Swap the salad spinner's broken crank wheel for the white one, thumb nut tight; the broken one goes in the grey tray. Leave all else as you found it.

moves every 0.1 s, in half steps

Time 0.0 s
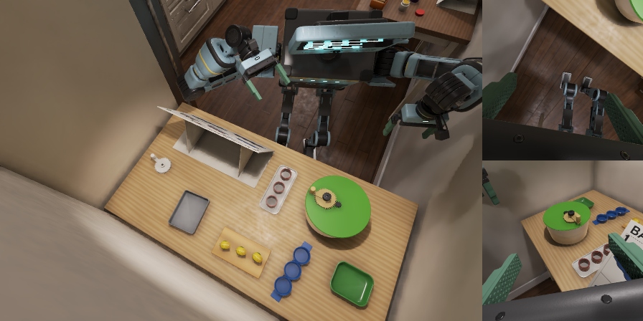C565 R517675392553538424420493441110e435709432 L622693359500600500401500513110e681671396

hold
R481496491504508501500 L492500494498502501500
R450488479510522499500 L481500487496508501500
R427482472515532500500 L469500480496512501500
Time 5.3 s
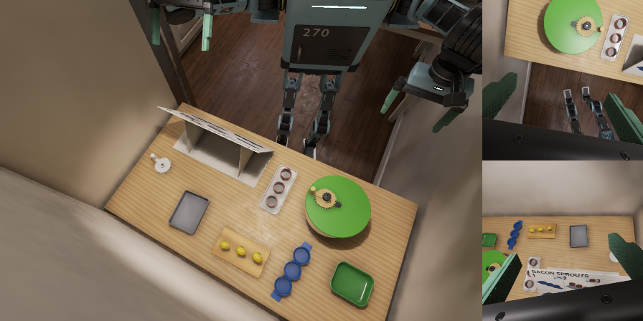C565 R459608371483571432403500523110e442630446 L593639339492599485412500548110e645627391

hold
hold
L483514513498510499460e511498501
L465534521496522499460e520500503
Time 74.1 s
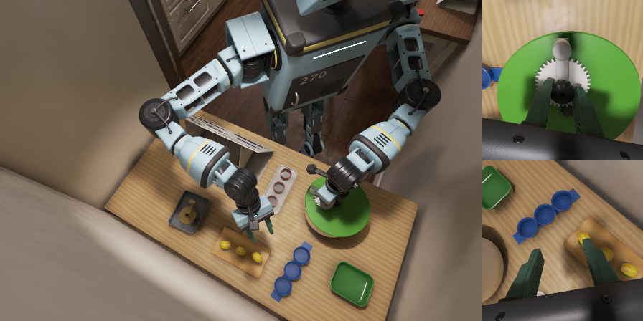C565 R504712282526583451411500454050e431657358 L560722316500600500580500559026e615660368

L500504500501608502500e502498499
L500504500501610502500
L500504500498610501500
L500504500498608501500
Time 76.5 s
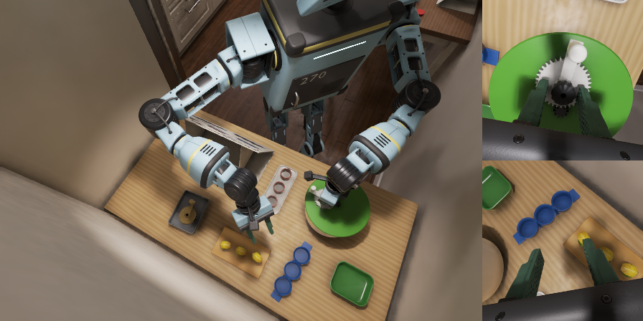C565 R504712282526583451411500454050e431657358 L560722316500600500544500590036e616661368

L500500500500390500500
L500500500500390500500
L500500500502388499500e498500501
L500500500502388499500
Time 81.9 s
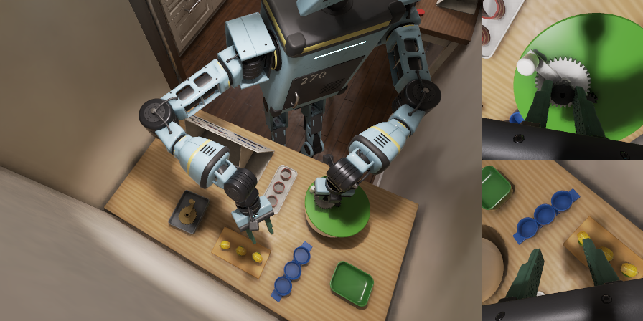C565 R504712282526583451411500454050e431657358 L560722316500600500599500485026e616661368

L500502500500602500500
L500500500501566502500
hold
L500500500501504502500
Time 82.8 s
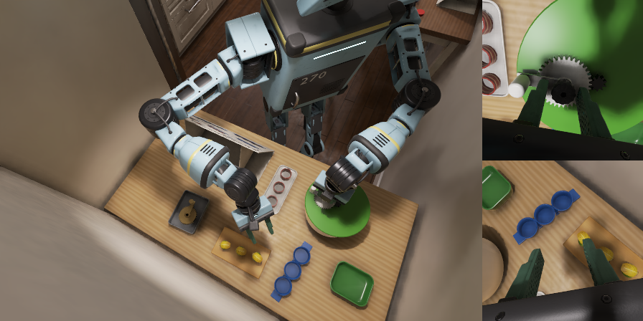C565 R504712282526583451411500454050e431657358 L560722316501600500580500439036e615660368

hold
L500502500500492500500
L500500500500454500500
L500500500500414500500
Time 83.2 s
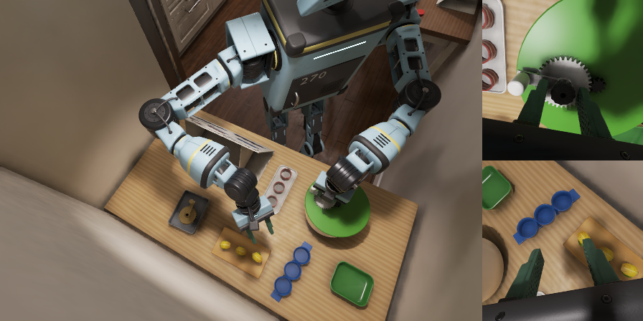C565 R504712282526583451411500454050e431657358 L560722316500600500587500451036e616661368

L500500500500394500500e500498500
L500500500500390500500
L500498500500388500500
L500502500502388499500e500500500
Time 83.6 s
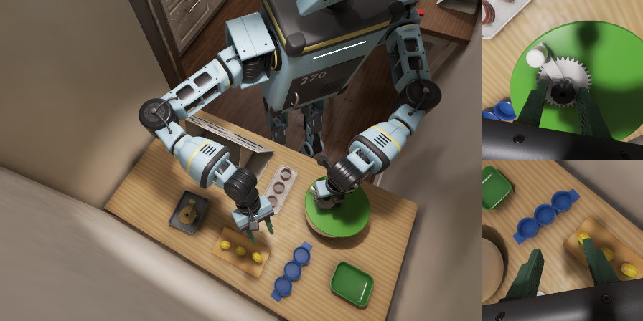C565 R504712282526583451411500454050e431657358 L560722316500600500596500529036e616661368

L500500500502390499500
L500498500500390500500
L500498500500388500500
L500500500502390499500e498498501
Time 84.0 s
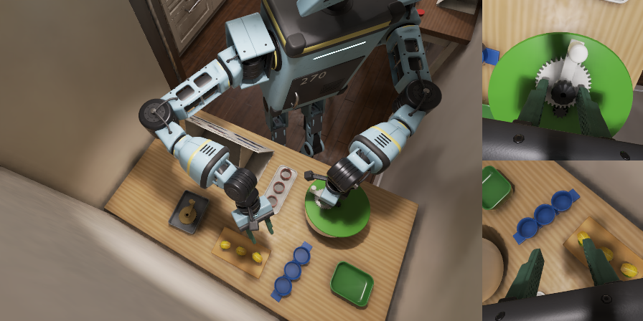C565 R504712282526583451411500454050e431657358 L560722315500600500544500590036e616661368

L500500500502390499500
L500500500500390500500
L501502502500388500500e501500502
L500500500502388499500
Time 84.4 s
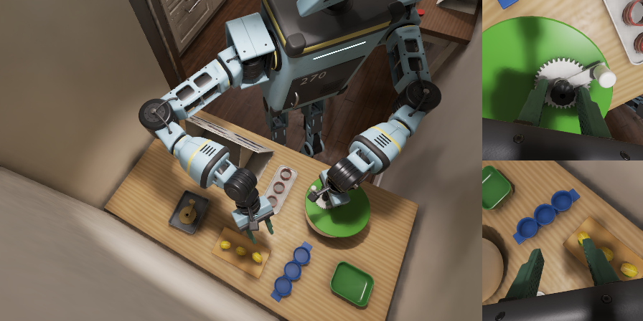C565 R504712282526583451411500454050e431657358 L560723316500600500464500593036e616661368

L500498500502390499500
L498502501502390499500
L500500500499388498500e501500498
L500500500500388500500
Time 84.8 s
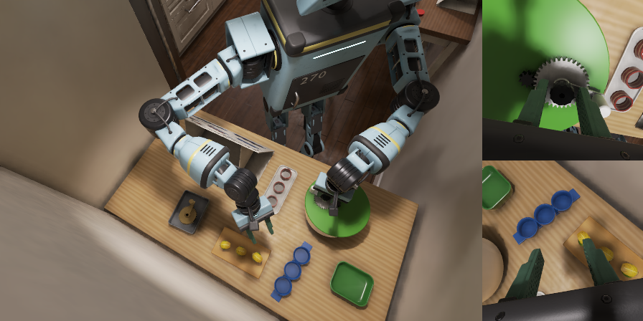C565 R504712282526583451411500454050e431657358 L560722316500600500407500537036e615662368

L500500500500390500500
L500498500500390500500e500498500
L500500500500388500500
L500500500500390500500
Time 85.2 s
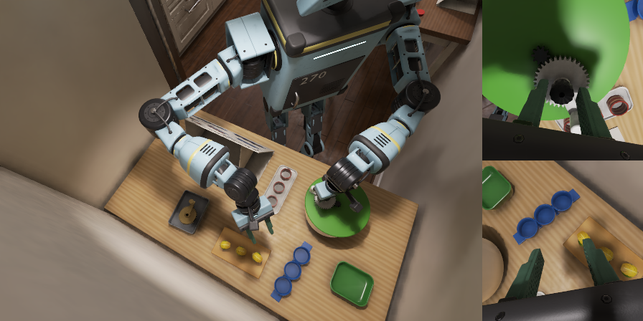C565 R504712282526583451411500454050e431657358 L560722316500600500406500467036e616662368

L500502500502390499500
L500500500500390500500e500500500
L500498500500388500500
L500498500500388500500
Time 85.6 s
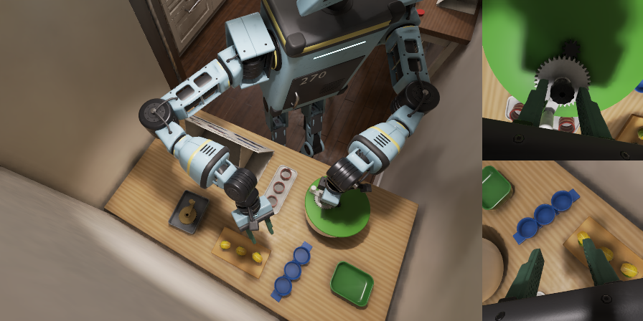C565 R504712282526583451411500454050e431657358 L560722316500600500470500405036e616663369

L500500500500390500500e500502500
L500500500500398500500
L500500500500434500500
hold
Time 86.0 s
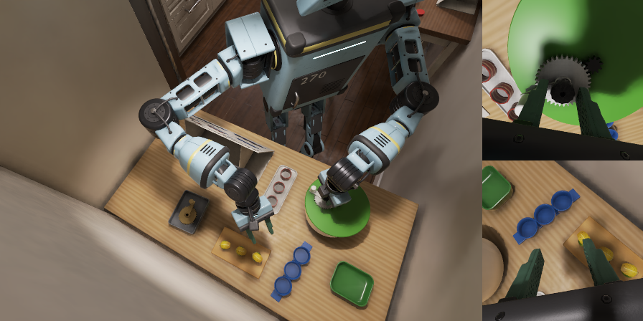C565 R504712282526583451411500454050e431657358 L560722316500600500537500407036e616664369

L500500500500496500500
L500500500500500500463
hold
hold
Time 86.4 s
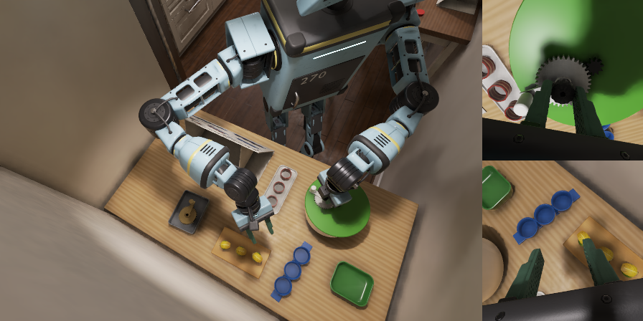C565 R504712282526583451411500454050e431657358 L560722316500600500539500408027e616664369

hold
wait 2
L500500500500546500500
L500500500500592500500
L500500500500610500500e500492500
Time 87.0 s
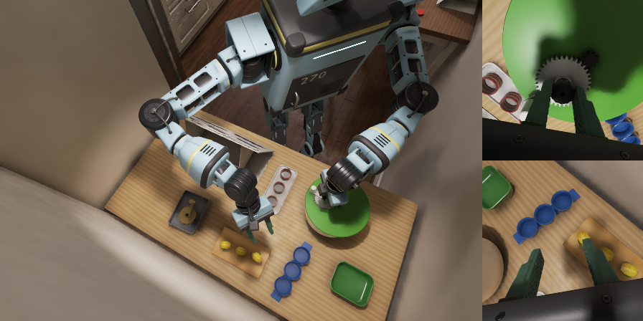C565 R504712282526583451411500454050e431657358 L560722316500600500507500400026e616664369

L500500500500610500500
L500500500500610500500
L500500500498610501500
L499500498498612501500e502494499
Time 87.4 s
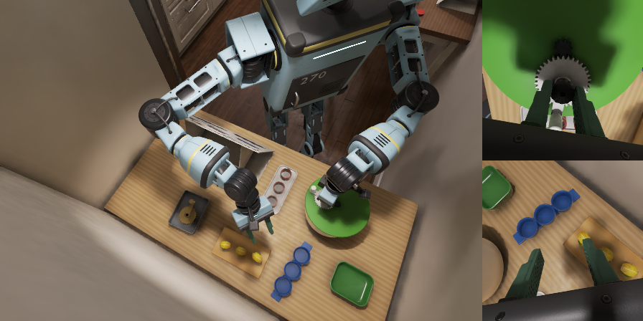C565 R504712282526583451411500454050e431657358 L560722316500600500432500427026e616663369

L499500498500612500500
L499500498501610502500
L500500500499610502500e504496499
L500500500499612502500
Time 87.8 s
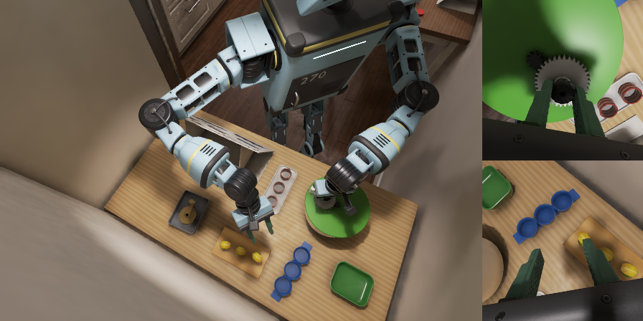C565 R504712282526583451411500454050e431657358 L560722316500600501400500500026e615662369

L500500500499612502500
L500502500500610500500
L500502500500610500500e502494499
L500500500501612502500
